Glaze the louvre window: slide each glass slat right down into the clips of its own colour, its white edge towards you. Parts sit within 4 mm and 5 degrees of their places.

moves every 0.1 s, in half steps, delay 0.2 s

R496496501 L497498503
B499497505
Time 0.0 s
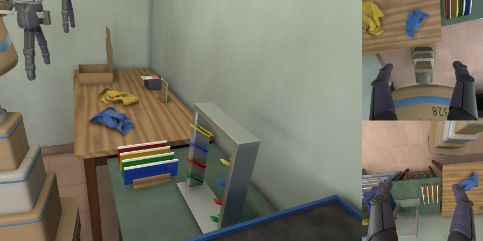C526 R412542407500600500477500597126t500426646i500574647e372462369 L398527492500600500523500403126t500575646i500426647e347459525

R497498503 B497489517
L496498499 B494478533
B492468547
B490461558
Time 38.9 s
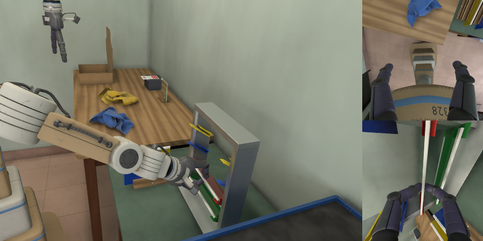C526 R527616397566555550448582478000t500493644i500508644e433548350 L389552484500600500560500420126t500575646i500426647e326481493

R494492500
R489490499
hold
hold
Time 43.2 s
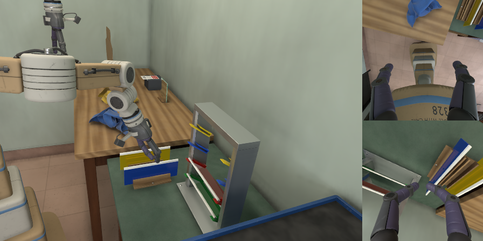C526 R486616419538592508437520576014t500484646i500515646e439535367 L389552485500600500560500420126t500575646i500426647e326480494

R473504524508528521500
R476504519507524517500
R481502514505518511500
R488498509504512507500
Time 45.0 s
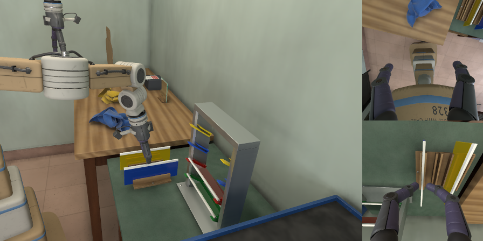C526 R481625428519598507463500593014t500484646i500515646e440540381 L389552485500600500560500420126t500575646i500426647e326481494

R507522504
R503514503t500505500i500496500
R501506502t500505500i500495500
Rt500505500i500495500
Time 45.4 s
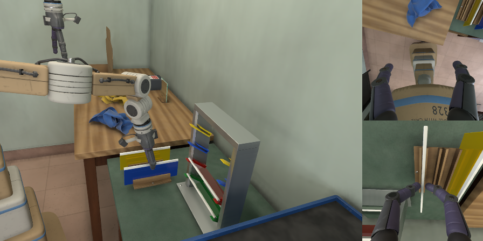C526 R484631429519598508463500593006t500489646i500512646e440543384 L389552485500600500560500420126t500575646i500426647e326480494

Rt500505500i500495500
Rt500505497i500492496
Rt500516491i500476486
Rt500525483i500463473
Rt500528482i500461471
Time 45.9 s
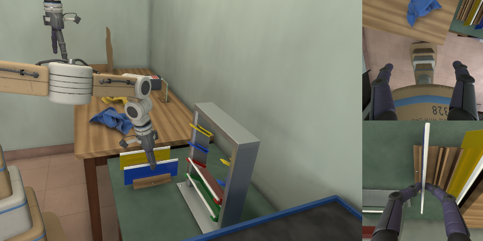C526 R484631429519598508463500593001t500492646i500509647e440544384 L389552485500600500560500420126t500575646i500426647e326481494

hold
R496490499i500461472
R496474499e501482504
R496454501
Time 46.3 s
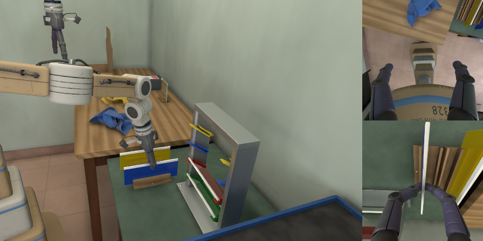C526 R484632429519598508463500593000t500493645i500508646e440544384 L389552485500600500560500420126t500575646i500426647e326480494

R496426501
R498402499e499446496
R498390494497494497500e494428493
R498396486495486491500e491426488
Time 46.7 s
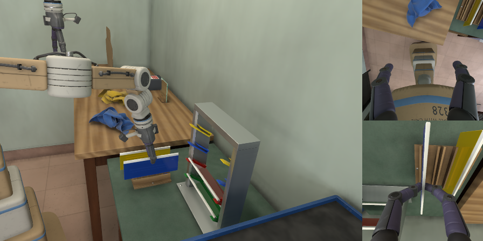C526 R485620429519598508463499593000t500493645i500508646e440535382 L389552485500600500560500420126t500575646i500426647e326480494

R500416477494478485500
R502446470491474482500
R506464467490470480500
R506472467490468480500
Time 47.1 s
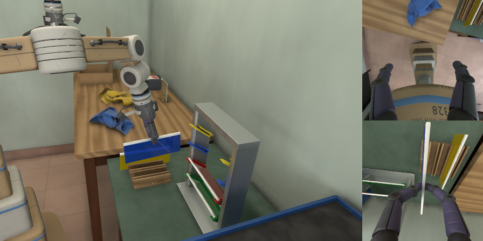C526 R485601426526596508452506588000t500493645i500508646e438523375 L389552485500600500560500420126t500575646i500426647e326480494

R504476468490468480500
R503478466490468478500
R504478468490468480500
R505478465490468480500
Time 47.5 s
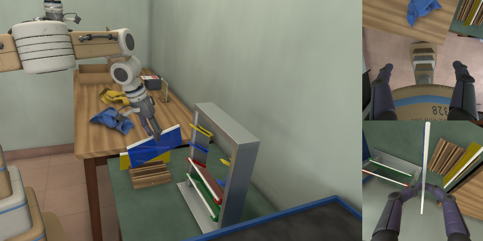C526 R487597419537592509437518575000t500493645i500508646e437522367 L389552485500600500560500420126t500575646i500426647e326481494

R506478467490470480500
R506478467490470480500
R507478467490468478500
R508478469492468477500
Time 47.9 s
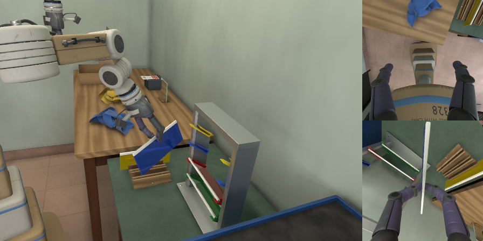C526 R490592411550586514424535554000t500493645i500508646e433523353 L389552485500600500560500420126t500575646i500426647e326480494

R510480468492468479500
R512482468490468480500
R514482467490468478500
R514484469490468478500
